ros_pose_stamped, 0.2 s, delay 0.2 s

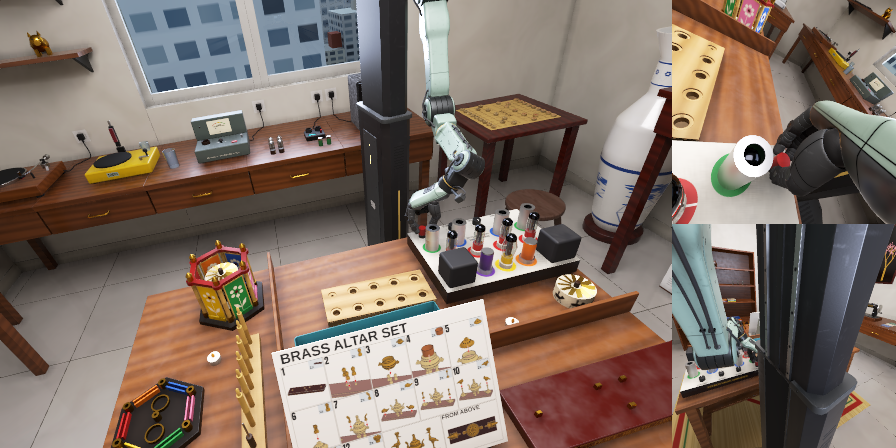R -175 -403 94, 0 0 -100, -77 64 0, 18, tips 21 37 148, 31 72 150, 8 75 150, -13 51 67. Base. Camera -710 -1264 818, 22 80 -56, 94 -33 -10
pose: {position: {x: -0.1754, y: -0.4027, z: 0.0945}, orientation: {x: -0.426, y: 0.905, z: -0.001, w: 0.001}}
gripper: {position: 0.0181}
thumb: {thumb_x: 0.0208, thumb_y: 0.0367, thumb_z: 0.1482}
index: {index_x: 0.0313, index_y: 0.0725, index_z: 0.1499}
middle: {middle_x: 0.0082, middle_y: 0.0753, middle_z: 0.1503}
ring: {ring_x: -0.0133, ring_y: 0.0513, ring_z: 0.0674}
base: {forward: 0.0000, left: 0.0000, turn_left: 0.000}

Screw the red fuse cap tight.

pose: {position: {x: -0.1754, y: -0.4026, z: 0.0945}, orientation: {x: -0.705, y: 0.709, z: -0.002, w: -0.001}}
gripper: {position: 0.0244}
thumb: {thumb_x: 0.0198, thumb_y: 0.0339, thumb_z: 0.1482}
index: {index_x: 0.0314, index_y: 0.0747, index_z: 0.1494}
middle: {middle_x: 0.0082, middle_y: 0.0783, middle_z: 0.1498}
ring: {ring_x: -0.0133, ring_y: 0.0505, ring_z: 0.0679}
base: {forward: 0.0000, left: -0.0002, turn_left: 0.000}
